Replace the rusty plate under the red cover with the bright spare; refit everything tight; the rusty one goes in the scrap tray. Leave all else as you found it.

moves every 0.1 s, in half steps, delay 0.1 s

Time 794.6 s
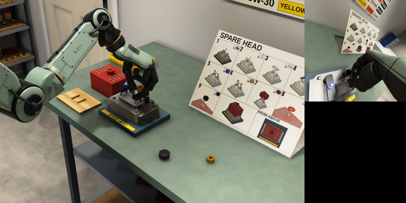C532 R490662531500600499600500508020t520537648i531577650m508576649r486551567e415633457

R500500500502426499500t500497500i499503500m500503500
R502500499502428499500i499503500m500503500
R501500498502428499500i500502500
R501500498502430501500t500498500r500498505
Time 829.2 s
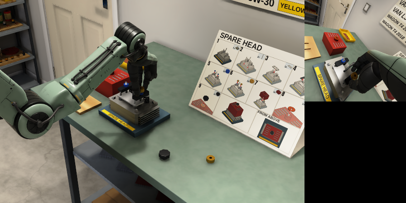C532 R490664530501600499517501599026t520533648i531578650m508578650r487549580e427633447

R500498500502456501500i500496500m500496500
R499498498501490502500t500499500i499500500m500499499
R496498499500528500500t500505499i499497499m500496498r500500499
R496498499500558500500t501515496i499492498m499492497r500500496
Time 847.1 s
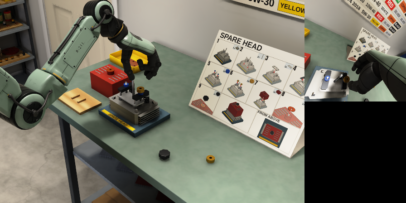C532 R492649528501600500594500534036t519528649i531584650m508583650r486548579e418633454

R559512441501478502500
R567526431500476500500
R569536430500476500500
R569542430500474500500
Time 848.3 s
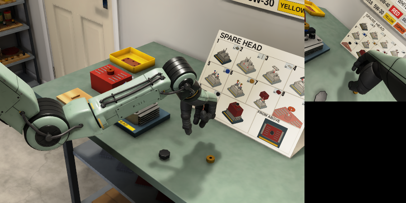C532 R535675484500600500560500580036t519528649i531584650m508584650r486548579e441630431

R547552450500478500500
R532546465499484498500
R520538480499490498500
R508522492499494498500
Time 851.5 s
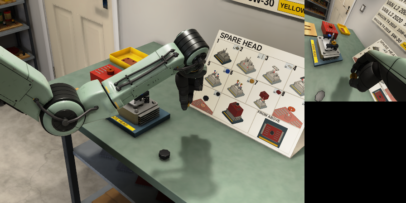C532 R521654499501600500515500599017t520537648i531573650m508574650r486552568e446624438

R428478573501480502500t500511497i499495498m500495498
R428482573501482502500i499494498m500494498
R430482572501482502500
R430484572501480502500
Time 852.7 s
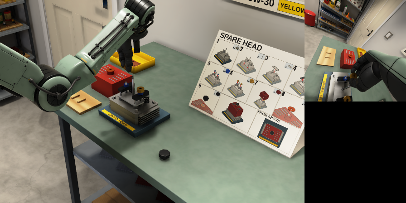C532 R478649543500600499475501597017t520537648i531573649m508574650r486552568e433623460

R495550505
R502548499
R501538498
R499520498502500499500
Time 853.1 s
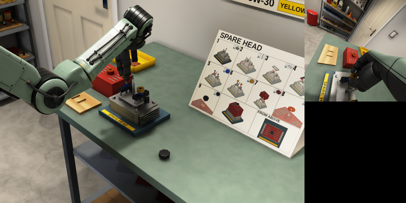C532 R477659544500600499474501596017t520537648i531573649m508574650r486552568e431625458

R500506500
R500500500
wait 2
R498502501
R498504501
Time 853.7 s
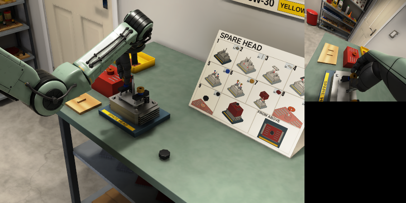C532 R477660544500600500474500596017t520537648i531573649m508573650r486552568e431625458

R500506500
R500506500
R500506500
R500506500500502500500
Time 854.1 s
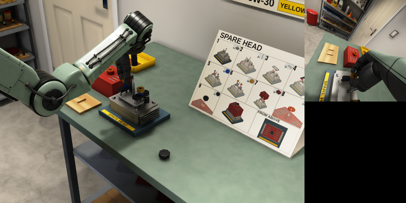C532 R477662544500600500474500596017t520537648i531573649m508573650r486552568e431625458

R500504500500526500500
R500502500500556500500
R500500500500570500500
R498500501500574500500
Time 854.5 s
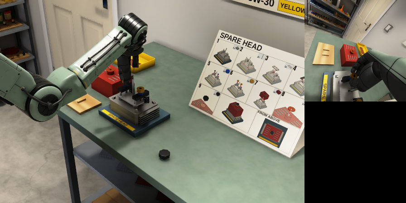C532 R477662544500600500501500600017t520537648i531573649m508574650r486552568e424631454

R498500499499574498500
R498500499499572498500
R498500499499570498500
R498500499499568498500
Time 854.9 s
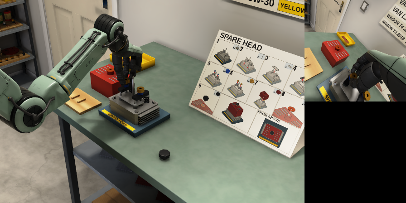C532 R477662544499600500554500584017t519537648i531573649m508574650r486552568e415635453

R498500501500568500500
R498500501500570500500
R499500502498572499500
R499500502498574499500
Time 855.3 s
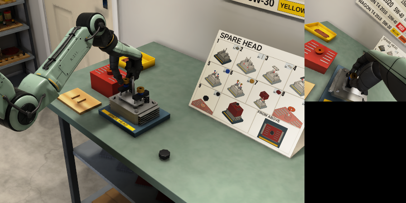C532 R477662544499600501589500545017t519537648i531573650m508574650r486552568e411634458

R499500502498576501500
R498500501500570500500
R498500501499542498500
R498500501498514499500
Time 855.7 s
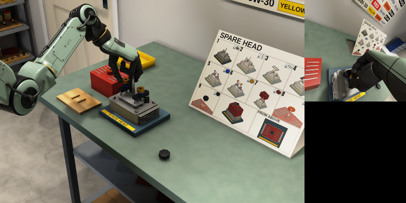C532 R477662545500600501600500495017t519537648i531573649m508574650r486552568e411629467

hold
hold
Rt501507498i499497499m500495498
R498500499501496502500t500502500i500499500m500499500
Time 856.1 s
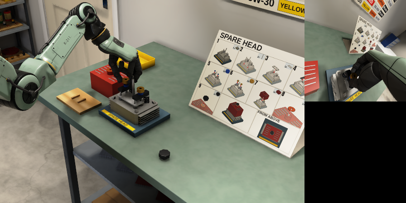C532 R477662545501600500600499492017t519537648i531573650m508574650r486552568e411628468

R498500499501470502500t500499500i500501500m500501500
R498502499500438500500
R498502499500426500500t500499500i500501500m500501500
R499500498500426500500t500499500
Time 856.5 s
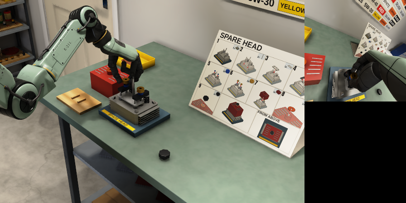C532 R477663544500600499595500530021t519536648i531576650m508576650r486552568e410633460

R500500500502428499500t500496500i500502500m500503500
R500500500502430501500i500503499m500504499
R499500498502430501500m500504499
R501498498502432499500t500499500m500502500r500500501
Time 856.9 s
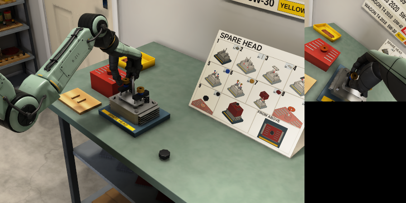C532 R477663544500600500566500575027t519532648i531579649m508580649r486552568e414635453

R503498497500432500500r500498505
R504500499501430502500r500499506
R502500501501428502500i500501501r500499506
R502500499501426502500t501503500i500499501m500497500r500498508
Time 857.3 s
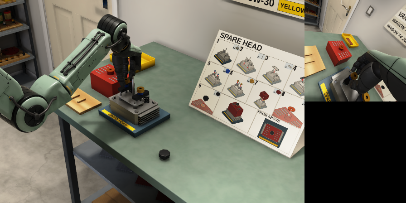C532 R477663544501600499518501598029t519532648i531580649m508580650r486551574e421632453

R504498499501426502500t501504501i500497501m500495500
R504498499502436501500t500504500i500495500m500495500
R502498499501462502500t500504500i500495500m500496500
R500498500501498502500t500505499i499496499m500497499
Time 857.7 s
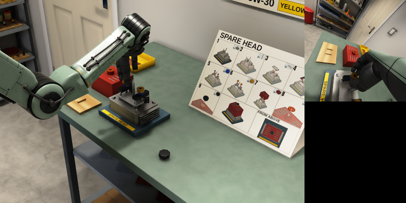C532 R477663544500600500474500596020t519536649i531576650m508576650r486549580e431626458

R498498501500538500500t501514496i499493498m500493497r500500497
R498500499500566500500t501515495i498493497
R498498499500574500500t502513496i499494498r500500496
R498498501500574500500t503515496i499492498m500492497r500500497
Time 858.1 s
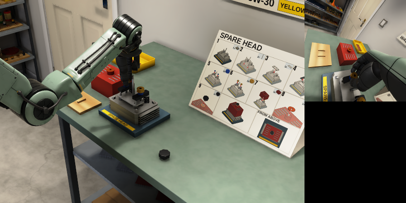C532 R477663544500600500514500599017t518539648i531575650m508575650r486549577e423632453

R498498501500572500500t503517495i499491497m499490496r500500497
R498498501499570498500i498491497r500500497
R498498501499570498500t503515496r500501497
R498498501499570498500t503514496i498493498m500492497r500501497
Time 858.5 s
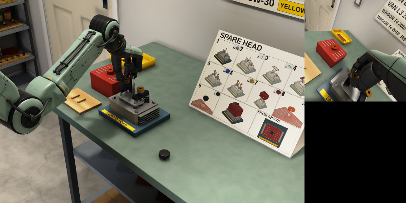C532 R477663544499600500564500577016t519539648i531574650m507574649r486549573e414635453

R498498501499570498500t503513496r500501497
R498498501499570498500t503512496i499493498m500493497r500501497
R498498501500572500500t502512497m500493498r500501497
R499498502498574501500t502511497i499493498m500494498
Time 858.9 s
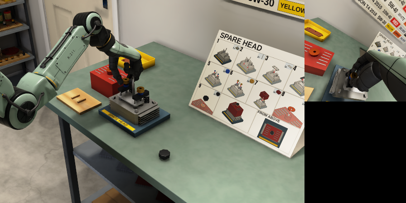C532 R477663544499600501594500534016t520539648i531575650m508574650r486550569e410634458

R499498502498578499500t502512497m500493498r500501498
R499498502498562499500t501506498i499497499m500497498r500501500
R498498501498530499500t500501500i500501500m499500500r500500501
R500498500498490501500t500499500m500501500
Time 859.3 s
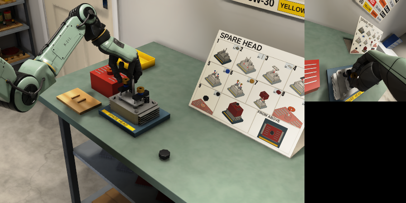C532 R477663545500600500600500492018t519538648i531575650m508575650r486551568e410628467

R500498500500452500500i500501500r500499501
R499498498500430500500t501499500m500501500
R499498498500426500500i500501500
R499500498502428499500t500496500i500503500m500504500
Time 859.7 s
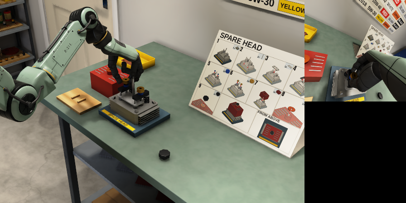C532 R477663544500600499593500537021t520536648i531577650m507577650r486550569e411634459

R499502498502430501500t500497500m500504499
R501502498501432502500
R504500499500432500500m500501500r500499503
R502500499502432501500t500499500r500499506
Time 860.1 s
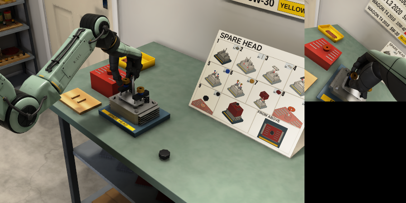C532 R477663544501600499561500579027t520534648i531580650m507580649r486550570e414635453

R502500499501430502500r500499507
R502500499501430502500m501500500r500499506
R502500499501428502500t500501500i500498500m501499500r500499505
R502500499501428502500t500504500i500495500m500495500
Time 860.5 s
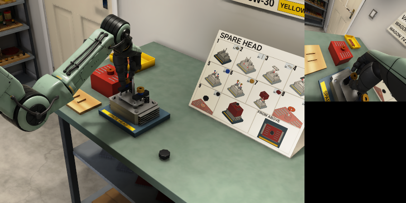C532 R477663544501600500511500599028t519533648i531580650m508580650r486548578e423632454

R502500499501428502500i500495500m500495500r500500502
R502500499501448502500t500504500i500496500m500495500
R500498500499478502500i500498499m500499499
R499498498499518502500t501512497i499494498m500495498r500500497
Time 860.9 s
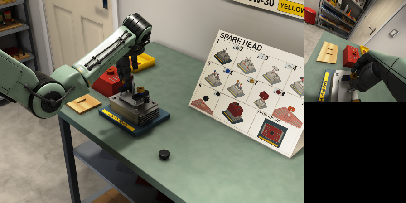C532 R477663544501600500473500596020t520536649i531575650m508575650r486548580e431626458

R498500499501554502500t502521493i498489496m499491496
R498500499500572500500t502522492m499491496r500500496
R498498499500574500500t503522492i498488496m499490496r500500497
R498498501500572500500t503521493r500500497
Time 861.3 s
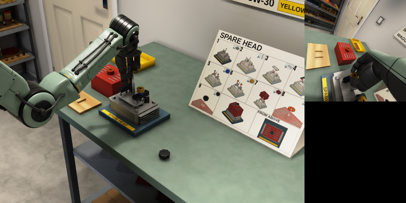C532 R477663544500600500521500598016t519539648i531575650m507575649r486549575e421633453

R499500502500572500500i498487496m500489496r500500497
R499498502499570498500t503520493m500490496r500501497
R498498501499570498500t503519494i498489497m500491497r500501497
R499500502498570499500t503517495i498490497m500492497r500501497
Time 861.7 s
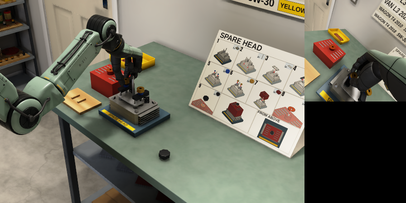C532 R477663544500600500563500577016t519539648i531574650m507574649r486549572e415635452

R499500502498570499500t503516495i498491497m500493497r500501497
R499500502500570500500t502514496m500493498r500501497
R499500502500572500500t502513496i498492498m500494498r500501498
R499500502498576501500t502512497i498493498m500495498r500502498
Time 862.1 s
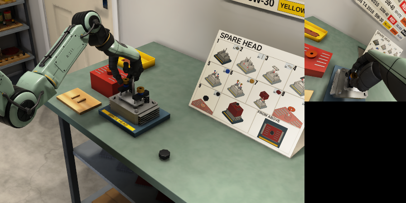C532 R477663544500600501596500527016t519538648i531574650m507574649r486551568e410633460

R499500502498574499500t502509498i499495499m500496499r500501499
R498500501498546499500t501503499i500498499m500498499r500500501
R498498501498512501500t500500499i501500500m500501500r500499501
R499500498498470501500t500499500r500499501
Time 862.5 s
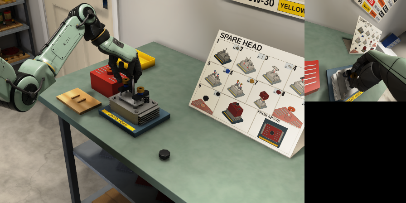C532 R477663545500600501600500493019t519537648i531575650m507575650r486551568e410629467

R499500498498438501500i500501500
R499500498500428500500t500499500m500501500
R499500498500428500500t500497500i499503500m500503500
R500500500500428500500i499504500m500504500
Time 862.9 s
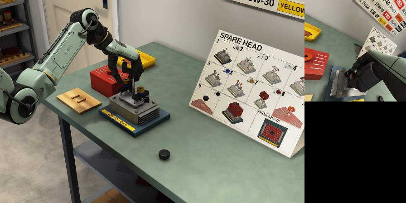C532 R477663544500600499590500543022t519536648i532577650m507577650r486551568e411634457

R502500499501430502500i499503499
R501500498502430501500r500499501
R501500498502432501500t501499500i500501500r500498506
R501500498501432502500m501500500r500498507
